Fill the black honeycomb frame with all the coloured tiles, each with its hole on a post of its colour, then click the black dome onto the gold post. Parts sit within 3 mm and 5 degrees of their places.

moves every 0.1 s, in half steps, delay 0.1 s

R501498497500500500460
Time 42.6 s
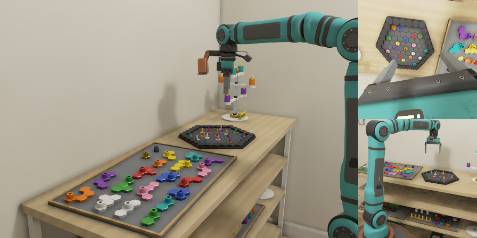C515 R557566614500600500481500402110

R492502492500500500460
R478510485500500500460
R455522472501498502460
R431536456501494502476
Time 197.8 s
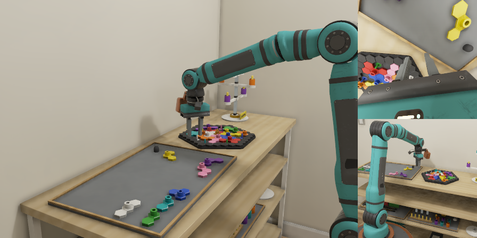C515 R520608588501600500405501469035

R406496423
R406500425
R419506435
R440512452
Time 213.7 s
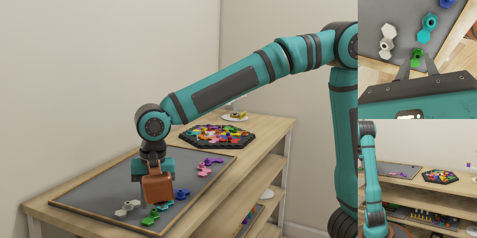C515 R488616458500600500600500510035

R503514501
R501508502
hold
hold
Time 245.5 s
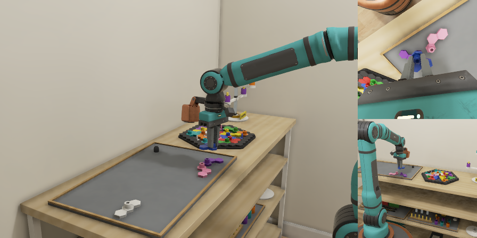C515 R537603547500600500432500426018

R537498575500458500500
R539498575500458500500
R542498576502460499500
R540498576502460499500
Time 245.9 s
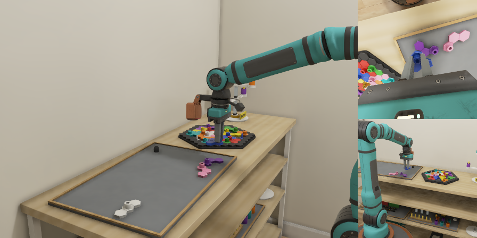C515 R544603561500600499455499411018

R539498575502458499500
R539498575502458499500
R539498575500458500500
R539498575500460500500
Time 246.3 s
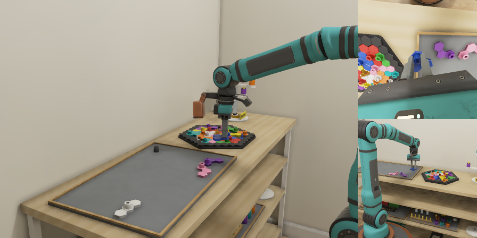C515 R551603576500600500481500402018

R539498575501460502500
R539498575503460501500
R539500575502458499500
R542502582502458499500
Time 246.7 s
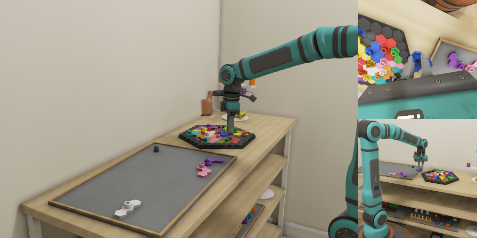C515 R559603590499600499508500400018

R545502589502460499500
R551502598502468499500
R553504601502476499500
R554508603502486499500
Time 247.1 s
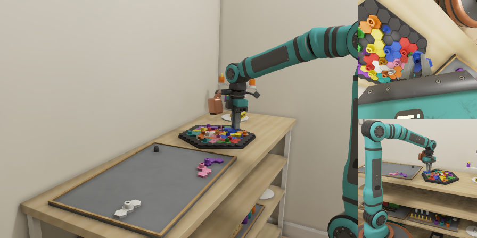C515 R567604607499600500534500406018

R551514598
R540518576
R529516553500500500500
R516512526
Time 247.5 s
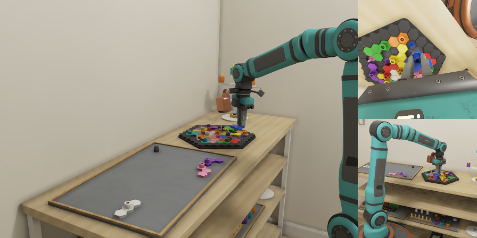C515 R576607626499600500539500408018

R507508512
hold
hold
hold
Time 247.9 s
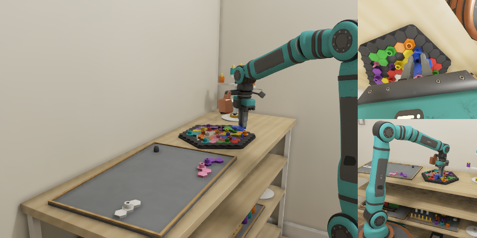C515 R578609630499600500540500408018

hold
hold
R501496497
R500496496
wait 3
R503508497
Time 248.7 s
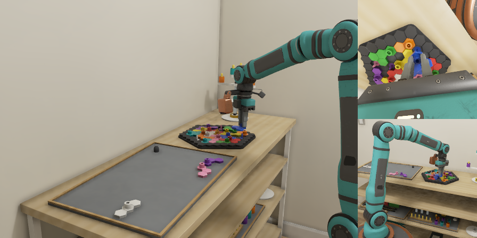C515 R578609630499600500540500408018

R503520497
R504528498
R504532498
R501530497
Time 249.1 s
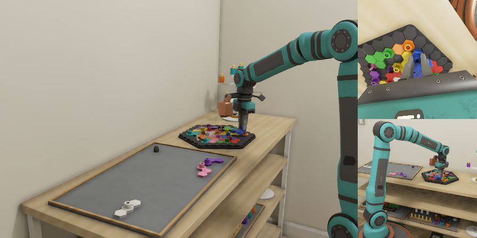C515 R579613630499600500540500408018

R501526497
R501520497
R502516499
R502512499
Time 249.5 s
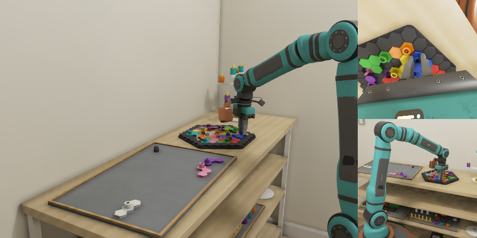C515 R578619629499600500540500408018

R501508497
hold
R501500497
hold
